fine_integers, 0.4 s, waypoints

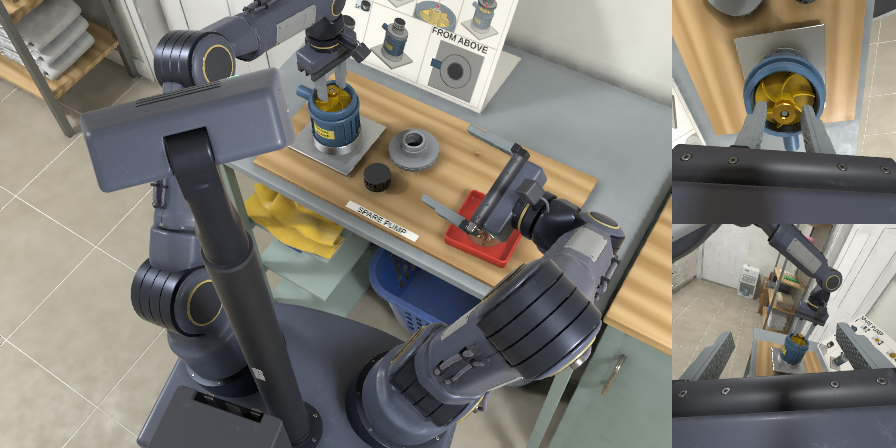R 331 -141 362, 37 92 -7, 85 -31 42, 110. L 601 167 166, 1 0 -100, -89 46 0, 36. Camera -342 -284 1244, 50 26 -83, 35 -93 -8
33137,-14077,36162,-13730,-14414,-17264,11000,60067,16710,16566,-16347,26744,-8,3641

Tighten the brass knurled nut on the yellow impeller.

33140,-14059,36169,-13725,-14424,-17272,11000,60045,16745,16538,-16359,26787,22,41
